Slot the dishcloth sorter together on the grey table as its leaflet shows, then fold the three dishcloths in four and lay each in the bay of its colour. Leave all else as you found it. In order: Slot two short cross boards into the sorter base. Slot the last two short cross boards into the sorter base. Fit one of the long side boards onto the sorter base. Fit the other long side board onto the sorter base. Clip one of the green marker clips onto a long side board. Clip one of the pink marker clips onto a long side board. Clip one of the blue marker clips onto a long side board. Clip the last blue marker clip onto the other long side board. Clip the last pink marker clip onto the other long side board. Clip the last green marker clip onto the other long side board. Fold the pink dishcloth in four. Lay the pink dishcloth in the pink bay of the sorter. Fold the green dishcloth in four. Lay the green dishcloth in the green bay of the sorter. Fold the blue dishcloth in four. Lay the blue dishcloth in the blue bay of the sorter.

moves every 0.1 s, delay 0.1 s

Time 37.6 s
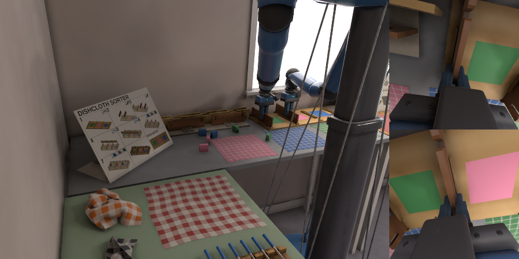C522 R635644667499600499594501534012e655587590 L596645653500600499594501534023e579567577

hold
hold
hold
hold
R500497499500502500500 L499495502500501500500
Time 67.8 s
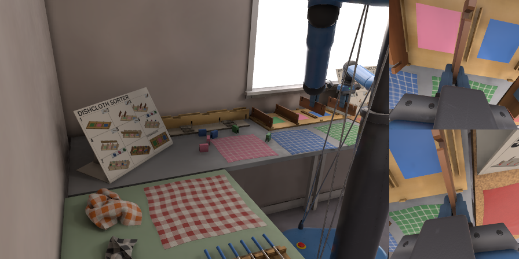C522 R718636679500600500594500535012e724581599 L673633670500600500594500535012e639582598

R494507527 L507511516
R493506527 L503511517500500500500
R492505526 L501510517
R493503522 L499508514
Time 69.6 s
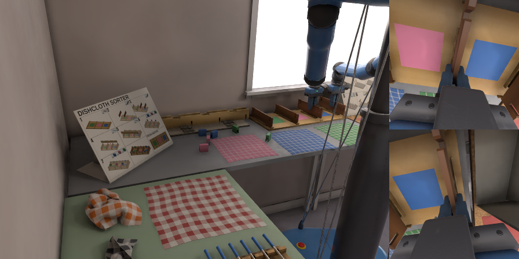C522 R714641697500600499594500535012e721564619 L674641682500600500594500535012e643574609

R501502500 L501502500500500499500
R501502500 L500502500
R500502500 L500502500
R500502500 L500503499
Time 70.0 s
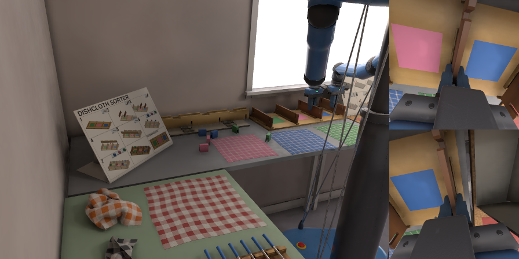C522 R714642697500600499594500535012e721564620 L675642682501600500594499535012e643574609

R500502500 L500503500
R500502500 L500503500
R500503499 L500502500
R500503499 L500502499
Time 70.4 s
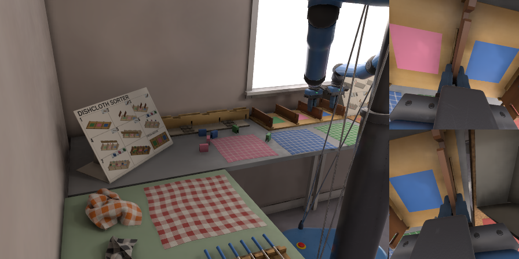C522 R714643697500600499594500535012e721563620 L675644682501600500594499535012e643574609

R500503500 L500503499
R500502500 L500503500
R500501499 L500502500
R500502499 L500503500
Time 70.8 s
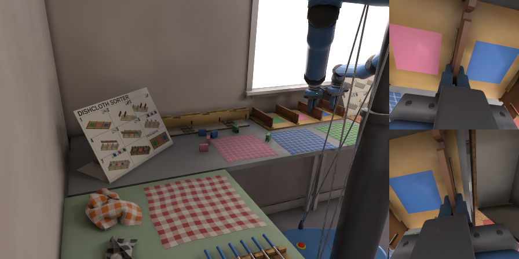C522 R714644697500600500594500535012e721563621 L675644682501600500594499535012e643574610

R500503500 L500504500
hold
hold
hold
hold
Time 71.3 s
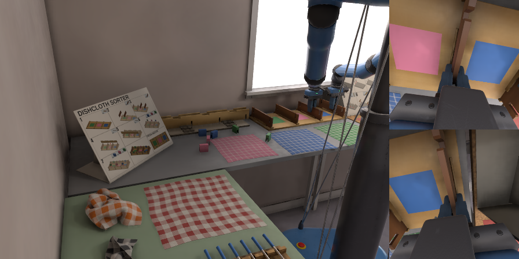C522 R714644697500600500594500535012e721562621 L675644682501600500594499535012e643574610

R500502500
R500502499 L500503498
R501501498 L500503497
R501500496 L501503495
R502500495 L501503494
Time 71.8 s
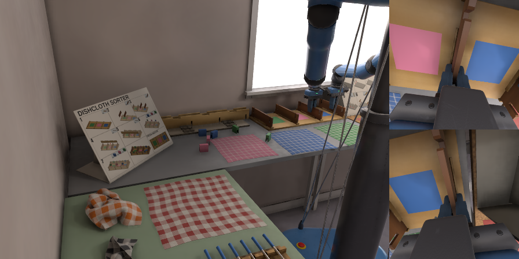C522 R714644697500600500594500535012e721564620 L675644682501600500594499535012e643575609

R502501493 L502503492
R503501492 L502503491
R502500492500500500500 L503503490
R502500494 L503503491500500500500
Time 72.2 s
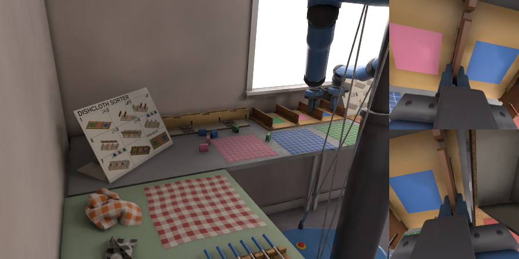C522 R715644694500600500594500535012e722567617 L675644680501600501594499535012e642576607

R502500495500500500500 L502503491
R502500495 L502503491499500500500
R502500494500500500500 L503503490
R502500493 L503503489499500501500
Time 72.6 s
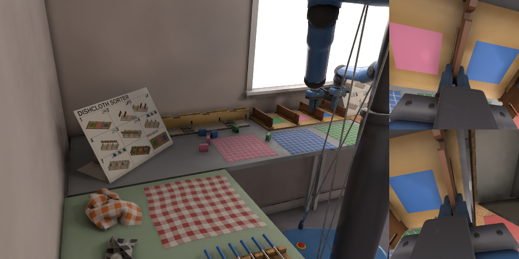C522 R715644693500600500594500534012e722570614 L676644679501600501594498534012e642577605

R502500493500500500500 L503503488
R501500495 L503503489
R501501496 L503503491499500500500
R501501497 L502504491
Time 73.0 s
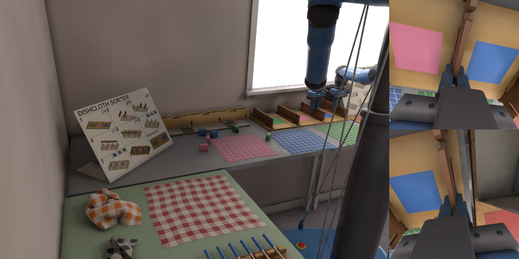C522 R716644690500600500594500533012e723572611 L676644676500600501594499533012e642578604

R501501497 L502504491
L502504491
R501501497
hold
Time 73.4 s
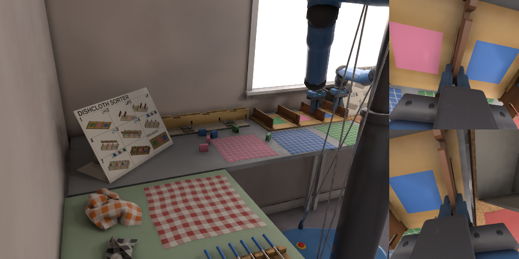C522 R716644690500600500594500533012e723572611 L676644676501600501594499533012e642579603

hold
R500501498500500500500 L502504493
hold
hold
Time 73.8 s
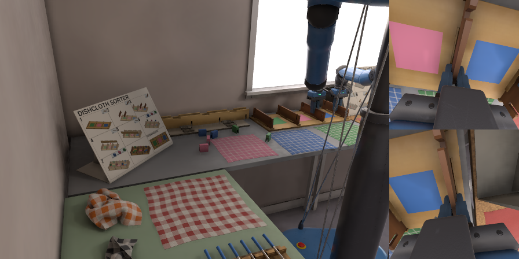C522 R716644689501600500595499533012e723573611 L677644676501600501594499533012e642579603

hold
L502504492
R501500498
L502504491499499500500
R501500498500498500500 L502504491
L503504491499499500500
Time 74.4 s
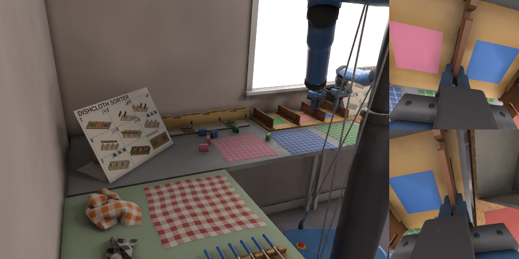C522 R716644689500600500594500533012e723573610 L677644675501600501594499533012e642579602

R500499498 L503504491
L502504491499498500500
hold
L502504492
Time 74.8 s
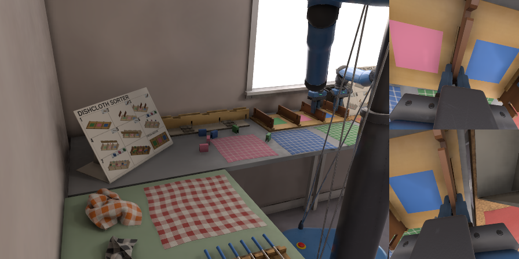C522 R716644689501600500594499533012e723573610 L677644675501600501594499534012e642579602

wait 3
L501504494
L501505495498500500500
L500505497
R500499499 L500505498
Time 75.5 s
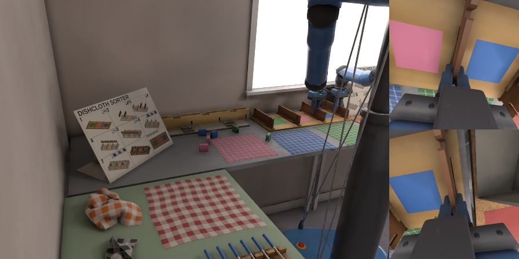C522 R716644689501600500594499533012e723573610 L677644675501600500594499534012e642579603

L500504499499500500500
L500503499
hold
hold
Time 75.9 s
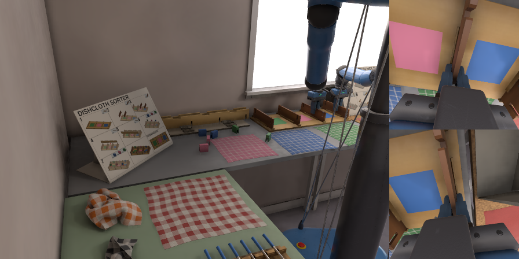C522 R716644688501600500594499533012e723573610 L677645675501600499594500533012e642578603

L500503499
hold
L500500500500500500500
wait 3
R500500500499498500500
hold
hold
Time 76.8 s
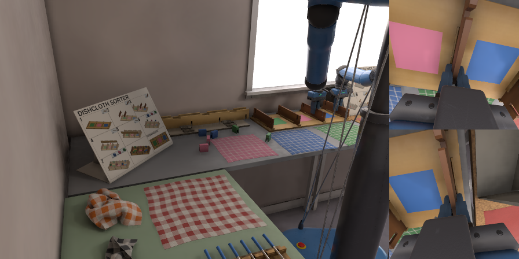C522 R716644689500600499594500534012e723573610 L677645675501600499594500533012e642578604

hold
R500500500500499500515 L500499500500500500515
L500500500
hold
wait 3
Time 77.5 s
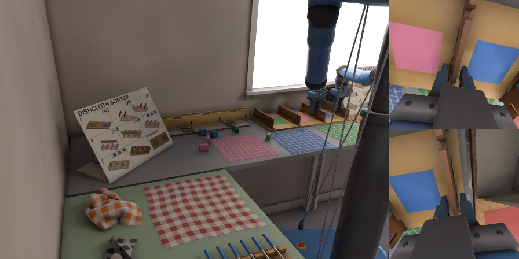C522 R716644689500600499594500535027e723573610 L677645675501600499594500533027e642578604

hold
hold
R500499499 L500496499
R501497499 L500491499
R501496499 L500480499
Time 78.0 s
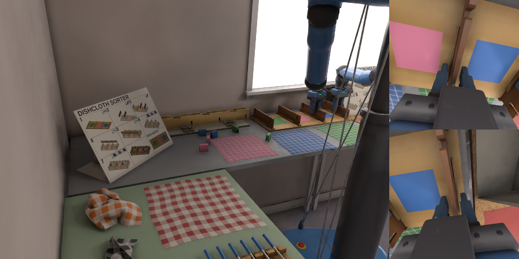C522 R717644688500600499594500535027e723573610 L677643675501600499594499533027e642578603

R500494500 L497471498
R500493499 L487472495500502500500
R500492499 L475478491500504500500
R499492499 L464486487500506500500
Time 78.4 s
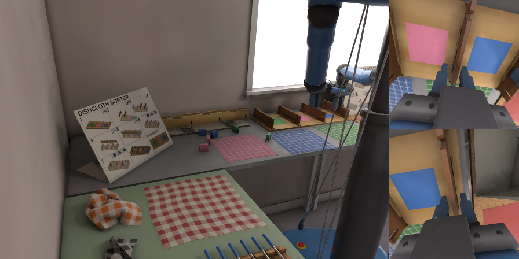C522 R717641688500600499594500535027e723574609 L672631673501600500595499530027e639581600

R499491500 L457492485500508500500
R499492500 L455495484500508501500
R500492499 L455496484500508501503
R501492499 L454498485500508501500
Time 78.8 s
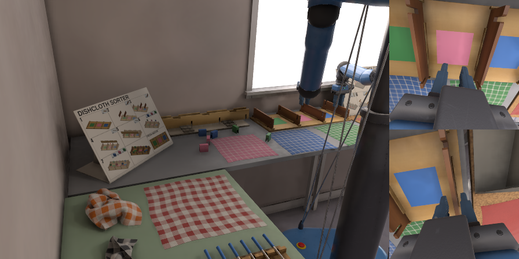C522 R716637688500600499594500535027e723574609 L650628666501600500599499517027e630587591

R501492499 L455500485500507500505
R500492499 L455500485500507500500
R499493498 L454500485500507501500
R499493498 L454500485500507501500
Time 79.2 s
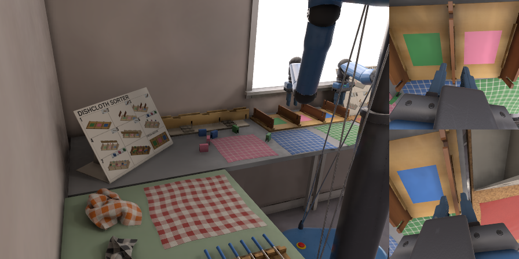C522 R716634688500600500594500535027e723575608 L632628660501600501600499508032e623590583

R499493498 L455500486499507501504
R499493498 L455499486499507501500
R499493498500500500510 L455499486500506500500
R498494496500499500500 L455500486500506500500
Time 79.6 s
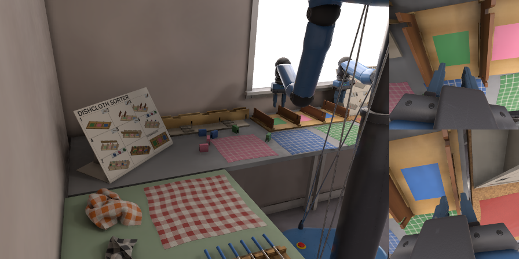C522 R716631687500600499594500535027e723575608 L612628654501600500600499497036e618592578

R497494496500498500518 L455500485500507501503
R497495496500498500500 L455499485500507501500
R497495495500498500527 L455499486500507501500
R497496494500498500500 L455500486500507501500
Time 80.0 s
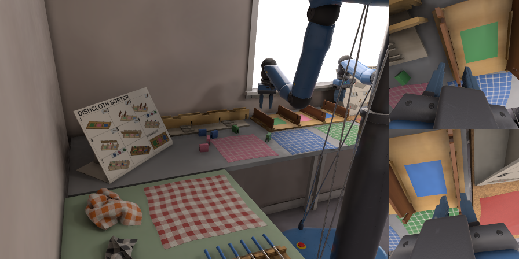C522 R715629685500600500593500537027e723576606 L592628648501600500599499487039e615592575

R497496494500498500535 L455500486500507501504
R496496494500498500500 L455499486500506501500
R496496494500498501530 L455499486500506501500
R496497494 L454499486500507500500
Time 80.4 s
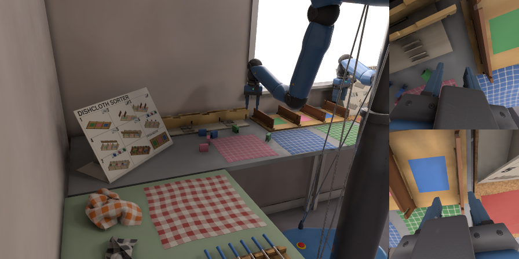C522 R713627682500600500591500541071e722578604 L570628641501600500597499475043e610592575

R497497494500498500509 L455499486499507500504
R497496494 L455499486499507501500
R497496494500498500509 L455499486500507501500
R496496494500498500500 L455499486500507501500
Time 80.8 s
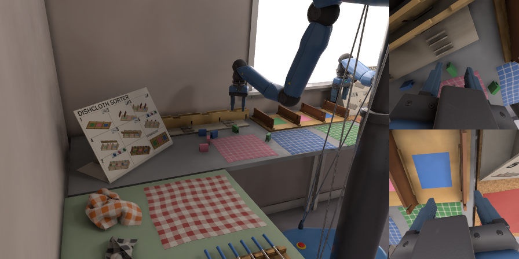C522 R712625680500600500590500543088e722579601 L552627636501600500594499466047e602590578

R496496493500498500505 L456499486500506501503
R497497494 L462499488500505501500
R498497496500499500500 L471499491500504500500
R498498498500499500500 L481499494500503500500
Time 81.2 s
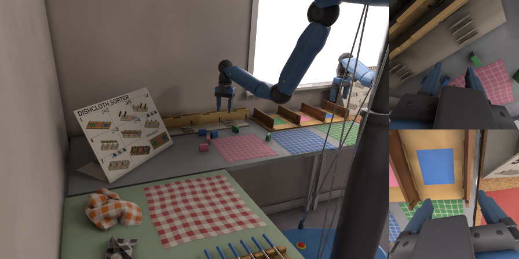C522 R710624677500600500589500545093e721580600 L536627631501600500591499459050e594587580

R499499499 L489499497500502501500
R500500499 L495500499
hold
hold
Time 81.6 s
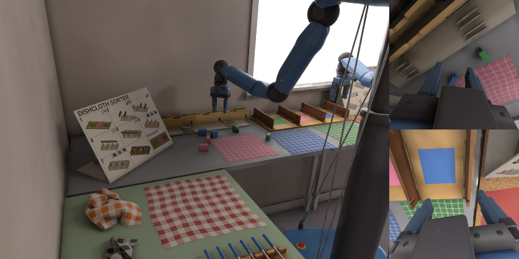C522 R710624677500600500589500545093e721581599 L533627630500600500590500457050e592586581

hold
L499499501500502500500
L498500502500503500496
L495500505500506500500
L493501507500509500493
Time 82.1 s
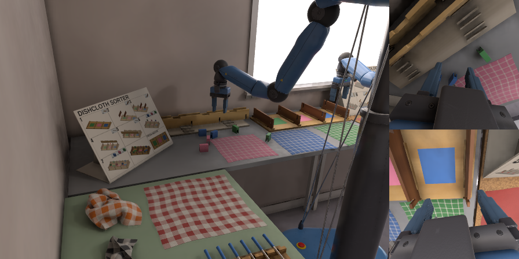C522 R710624677500600500589500545093e721581599 L532627631500600500588500452050e591586581

L491501508500511500500
L490501510500513500496
L490501510500513500500
L489500510500513500496
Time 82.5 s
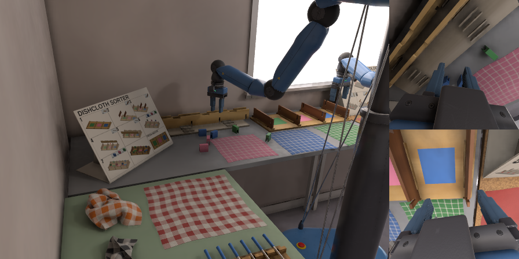C522 R710624677500600500589500545093e721581599 L527628636501600499578499437039e587583585

L490500510501513500500
L490500510501513501496
L489501510500513501500
L489501510500513500497
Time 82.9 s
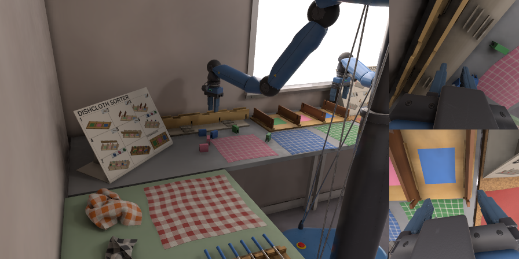C522 R710624677500600500589500545093e721581599 L524628639500600500565500424031e583580589

L489501510500513500500
L490502510500513500500
L490505511501514500500
L491508511501513500500
